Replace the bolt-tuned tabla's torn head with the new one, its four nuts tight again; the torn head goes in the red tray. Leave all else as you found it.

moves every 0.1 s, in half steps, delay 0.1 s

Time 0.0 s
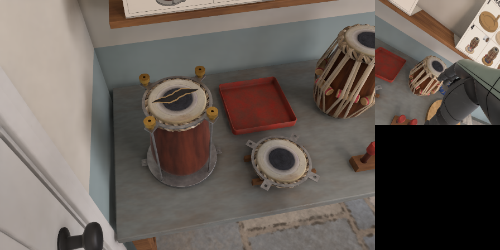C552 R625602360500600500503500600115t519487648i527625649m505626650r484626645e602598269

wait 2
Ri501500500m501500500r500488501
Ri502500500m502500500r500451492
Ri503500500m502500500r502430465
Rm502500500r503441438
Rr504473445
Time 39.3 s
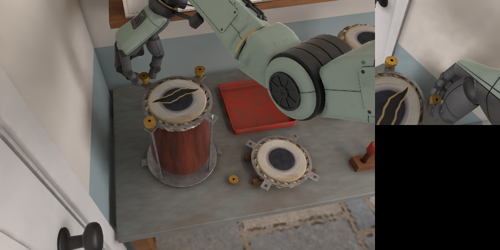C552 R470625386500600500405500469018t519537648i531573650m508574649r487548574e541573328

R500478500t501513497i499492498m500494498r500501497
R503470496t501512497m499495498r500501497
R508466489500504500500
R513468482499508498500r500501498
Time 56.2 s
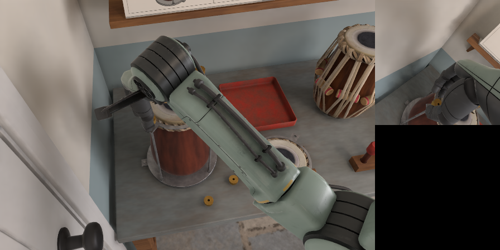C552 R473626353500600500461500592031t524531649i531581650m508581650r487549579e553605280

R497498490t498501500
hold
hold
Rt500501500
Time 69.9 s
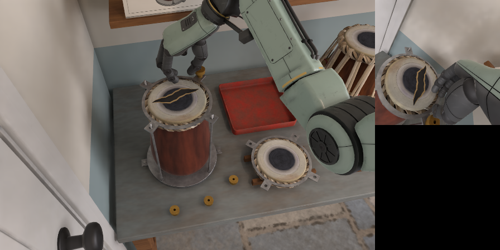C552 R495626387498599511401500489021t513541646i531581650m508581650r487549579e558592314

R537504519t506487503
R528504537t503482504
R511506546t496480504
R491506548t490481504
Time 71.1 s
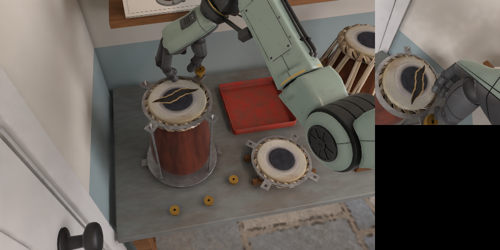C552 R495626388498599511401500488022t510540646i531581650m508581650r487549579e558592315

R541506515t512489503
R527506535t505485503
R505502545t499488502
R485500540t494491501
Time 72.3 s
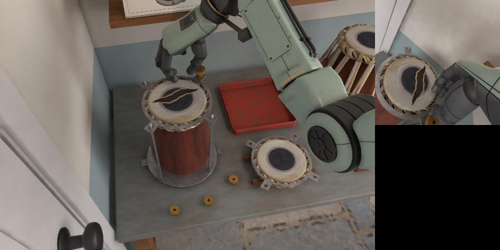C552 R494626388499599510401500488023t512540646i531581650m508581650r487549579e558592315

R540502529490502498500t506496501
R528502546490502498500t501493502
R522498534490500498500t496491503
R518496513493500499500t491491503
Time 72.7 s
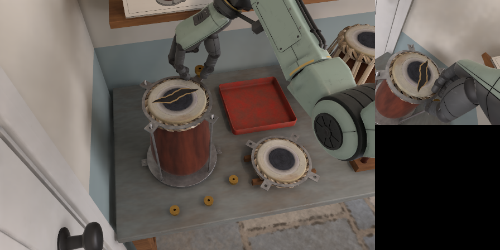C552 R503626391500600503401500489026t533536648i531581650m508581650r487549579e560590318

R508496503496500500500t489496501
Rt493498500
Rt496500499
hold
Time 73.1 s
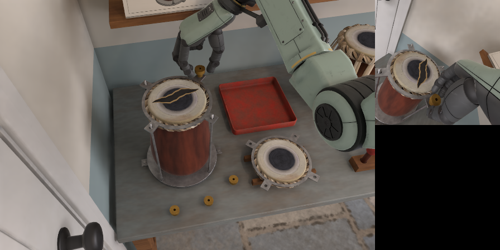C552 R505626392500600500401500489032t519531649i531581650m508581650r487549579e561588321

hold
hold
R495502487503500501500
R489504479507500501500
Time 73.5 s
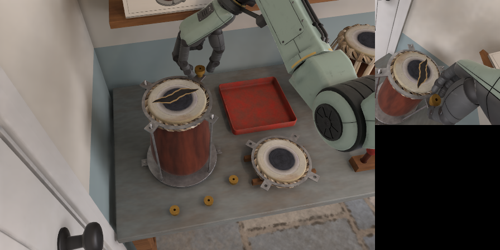C552 R504626392500600500401500489031t519531649i531581650m508581650r487549579e561588321

R486504498509500500500
R482500525510500502500
R475500534510500502500
R466500525508500503500t498506499
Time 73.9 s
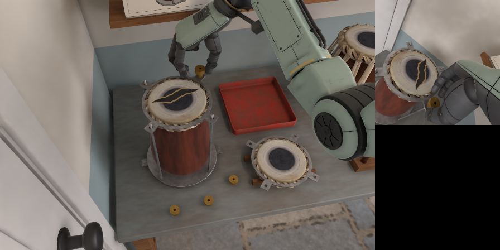C552 R502626392500600506401500489036t521526649i531581650m508581650r487549579e560589319

R462500504t498509499
R464500483t501510499
R476498467t503509499
R494498458t507507499
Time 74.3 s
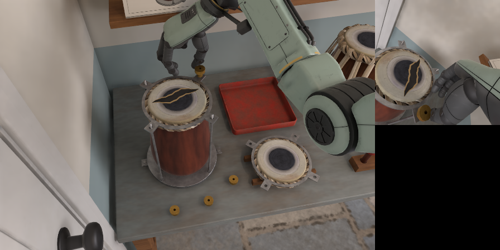C552 R494626394499600510401500489031t514532648i531581650m508581650r487549579e557588319

R514502461500500500500t508502500
R529504474t507497501
R537502492t504495502
R535502511t501494502
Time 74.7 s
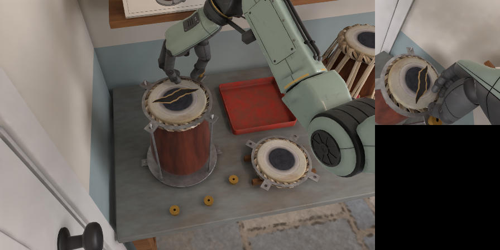C552 R497626386499599511401500489024t523539647i531581650m508581650r487549579e559593314

R524500528t498493501
R511500539t495492501
R494500541t490493501
R476498537t488498500
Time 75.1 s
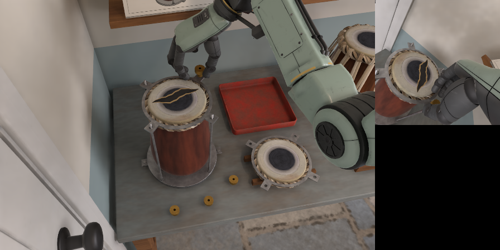C552 R502626391499600510401500489036t529527650i531581650m508581650r487549579e561591316

R464500517t489505499
R460500496t494508498
R471498475t498508499
R485496463t502507499
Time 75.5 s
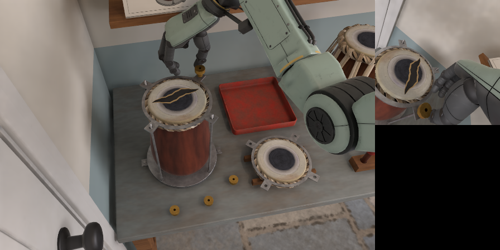C552 R495626394499600510401500489035t512527649i531581650m508581650r487549579e558588320

R506500459t506506500
R523504466t509501501
R534504482496502500500t510496502
R539504502490502498500t508491502
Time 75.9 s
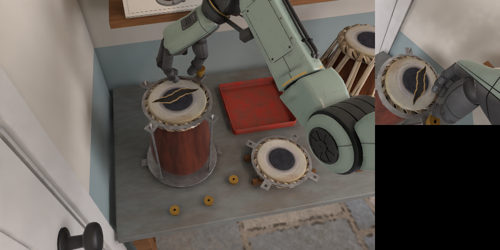C552 R496625387499599510401500488021t516541647i531581650m508581650r487549579e558592314

R537504528490500498500t504488502
R528502546490500498500t500487502
R522500534490500498500t494488502
R515498512493500499500t490493501
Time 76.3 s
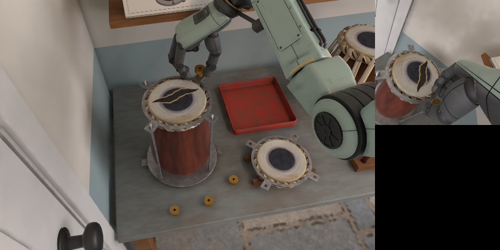C552 R503625391500600503401500489033t527530649i531581650m508581650r487549579e560589319

R508498498495500498500t494500500
R504496495t497504500
hold
hold
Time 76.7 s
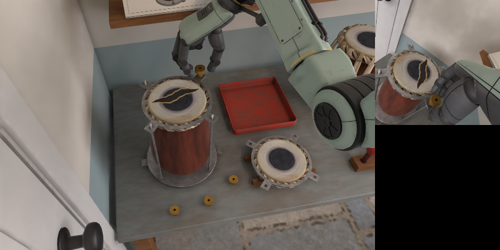C552 R504625392501600500401501489034t519528649i531581650m508581650r487549579e561587321

hold
hold
Rt500503500i500499500m500498500
Rt500506500i500495500m500495500
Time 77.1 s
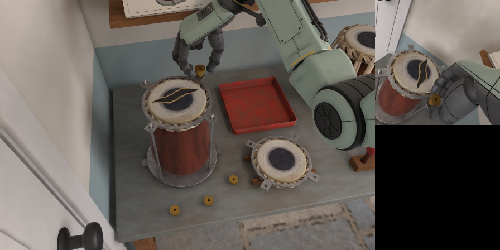C552 R504625392501600500401501489031t519531649i531581650m508581650r487549579e561588321

Rt500506499m500495500
Rt500506500i500495500m500495500
Rt500501500i500495500m500495500
Ri500495500m500499500
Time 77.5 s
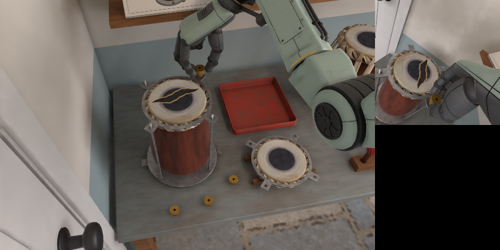C552 R505625392501600500401501489021t520536649i531576650m508576650r487549579e561588321

Rt500506498i499499499m500498499
Rt501515496i499497499m500495498r500500497
Rt502520494i499495498m500492497
Ri499493498r500500496
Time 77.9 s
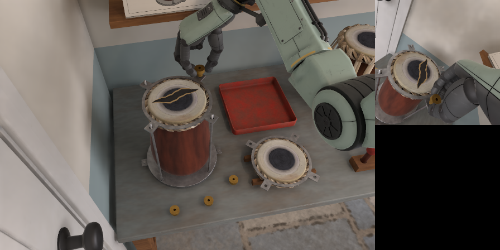C552 R505625392501600500401501489019t520537649i531575650m508575650r487549578e561588321

R499500498500496500500i499492497m499491496r500500497
R497500499500472500500r500500497
R497500499500450500500t501518495r500500497
R498494501498462501500t501519494i498492498r500501497
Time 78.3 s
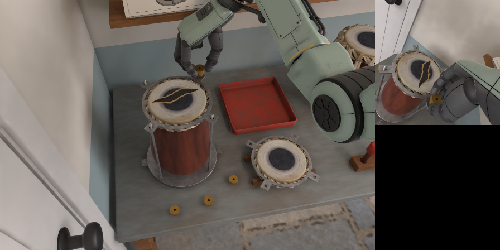C552 R505625392501600500403501474018t520538649i531574649m507575650r487549574e560586323

R498488501t501520494m500491497r500501497
R499480498r500501497
R501472497r500501497
R509466500500504500500
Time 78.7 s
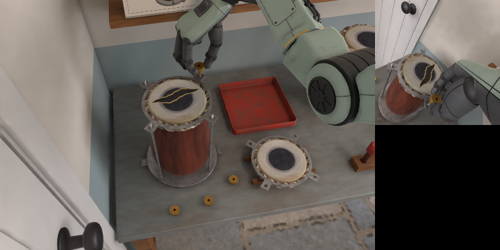C552 R504622392500600500407500464018t520538649i531575650m507575650r487550570e558581328

R524466503500512500500
R557484506500530500500t501518494i499490497m500490496r500501499
R583508504500546500500
R579540495500554500500
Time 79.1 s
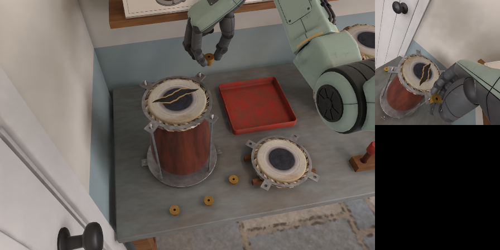C552 R513617393500600500402500480018t520538648i531575650m507575650r487551568e562584326

R555566485500554500500
R532578479500554500500
R517580480500558500500
R512588476501560497500
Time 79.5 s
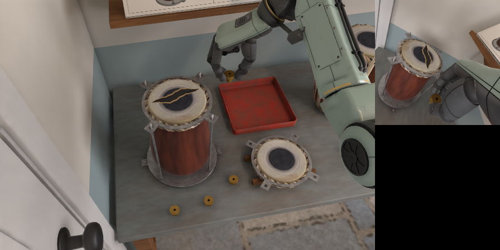C552 R524631390500600499402500522017t520538648i531574650m507575650r487551568e572597310

R512598471501560497500
R510606468502560499500
R507610467503560501500
R507608467502558499500
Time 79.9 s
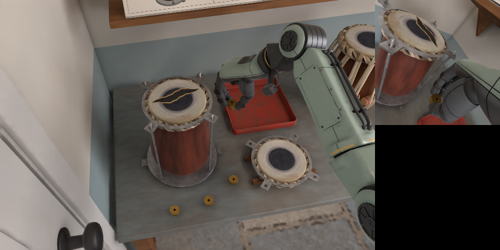C552 R527653383500600499423501564017t520538648i531574650m507575650r487551568e575607289

R508606469502556499500
R506594472504552498500
R504580478504546498500
R503572485502530499500
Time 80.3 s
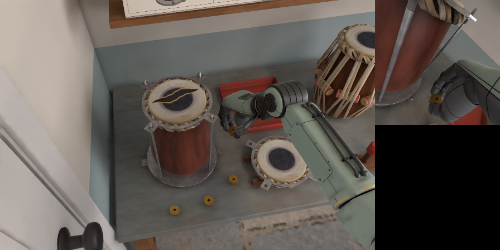C552 R529675377500600499456501590017t520538648i531574650m507575650r487551568e577610274

R501570488502512499500
R499556494
R499540498
R500526500
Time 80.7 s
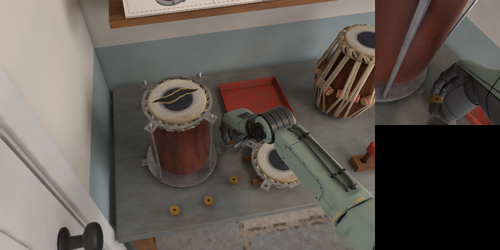C552 R529688375500600500464500593017t520538648i531574650m507575650r487551568e577611272

R500520500
R500512500
hold
hold
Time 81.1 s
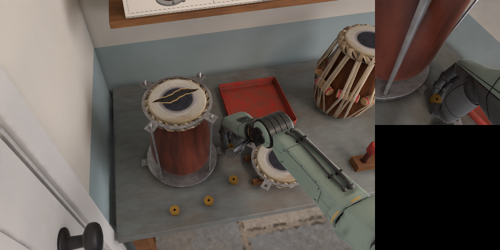C552 R529692376500600500464500593017t520538648i531574650m507575650r487551568e576611273

Rt500512497i499494498m500494497
Rt500503499i500499499m500498499
Rt500499500i500501500m500501500
hold
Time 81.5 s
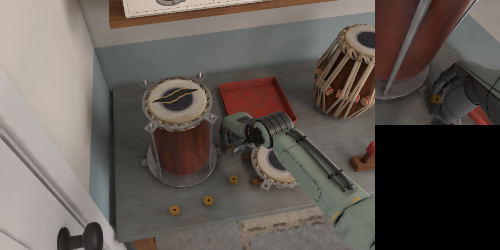C552 R529692376500600500464500593019t520536649i531574650m507575650r487551568e576611273

Ri500501500m500501500
Rt500500499i500501500m500501500
Rt500497500i500504500m500504500
Rt500495500i499506500m500506500r500498504
Rm500504500r500497507
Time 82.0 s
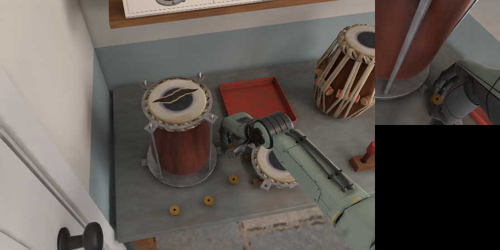C552 R529692375501600500464500593025t520534648i531578650m507579650r487551568e576611273

Rt500498500i500502500r500497508
R500494500m501500500r500499507
R500476500r500500505
R500456500
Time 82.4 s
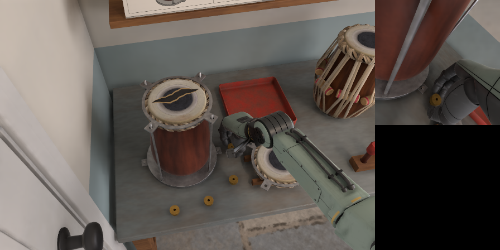C552 R529691375501600500464500593031t520531648i531581650m508582650r487548577e576611273

R500434500
R500414500498502501500r500500501
R500396500498506501500
R500386500500508500500
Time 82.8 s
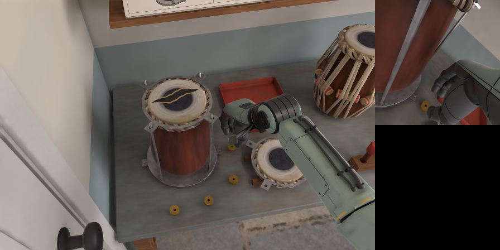C552 R529675375500600500465500594031t520531648i531581650m508582650r487548579e577611270

R500380500500506500500
R498380501498506501500
R496380502497508499500
R491382500497508499500
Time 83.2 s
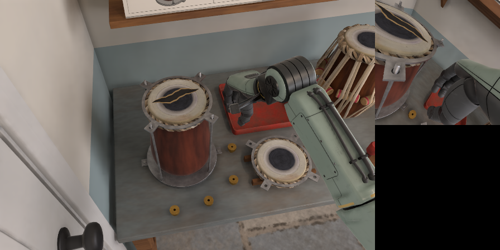C552 R529648375499600501471499596031t520531648i531581650m508582650r487548580e577611270

R475384500497508499500
R451398496497510499500
R420424494498510501500
R398456490498510501500
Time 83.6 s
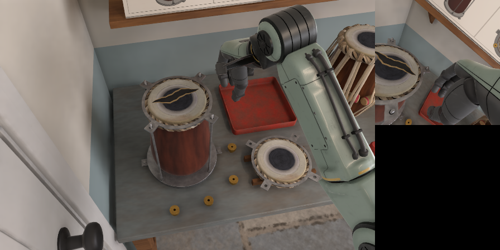C552 R521625375499600500478499597031t520531648i531581650m508582650r487548580e571609279

R386488489499510498500
R382508489500508500500
R384518489501506502500
R392520488499506503500
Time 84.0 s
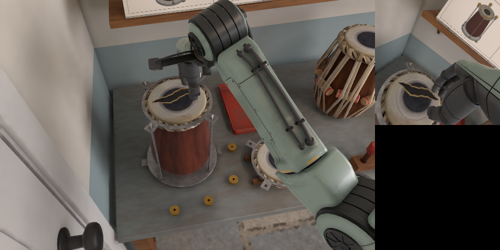C552 R496623372499600500485500599031t520531648i531581650m508582650r487548580e559605286

R411516490
R438512494501502502500
R471506497501502502500
R493500499
